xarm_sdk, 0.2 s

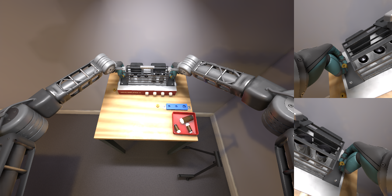R 736 -152 76, 0 10 -99, 100 -2 0, 11, tips 14 33 124, 24 59 126, 7 60 125, -10 43 56. L 739 168 77, 0 -10 -100, -100 1 0, 11, tips 15 -32 124, 24 -59 126, 5 -58 125, -10 -43 56. Head 1 59. Camera 228 1 651, 51 1 -86, 2 -100 0
right.set_servo_cartesian([736.1, -152.2, 76.4, -180.0, -5.8, 88.8])
right.set_gripper_position(101)
right.move_thumb(14.3, 33.3, 124.4)
right.move_index(23.8, 59.2, 125.7)
right.move_middle(6.7, 60.1, 125.1)
right.move_ring(-9.9, 42.9, 55.6)
left.set_servo_cartesian([739.3, 167.7, 76.9, -179.8, -5.6, -90.3])
left.set_gripper_position(96)
left.move_thumb(14.8, -32.3, 123.9)
left.move_index(24.2, -58.7, 126.1)
left.move_middle(5.5, -57.6, 125.2)
left.move_ring(-10.0, -42.8, 55.5)
head.move(0.9, 59.1)

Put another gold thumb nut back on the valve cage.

right.set_servo_cartesian([735.8, -152.1, 76.0, -179.9, -5.7, 88.8])
right.set_gripper_position(118)
right.move_thumb(14.3, 31.0, 124.4)
right.move_index(23.7, 61.3, 125.7)
right.move_middle(6.7, 62.1, 125.1)
right.move_ring(-9.8, 42.6, 55.8)
left.set_servo_cartesian([738.6, 167.8, 76.7, -179.8, -5.6, -90.3])
left.set_gripper_position(116)
left.move_thumb(14.8, -30.1, 124.0)
left.move_index(24.3, -60.8, 126.1)
left.move_middle(5.5, -59.6, 125.2)
left.move_ring(-10.0, -42.9, 55.9)
head.move(0.8, 59.0)
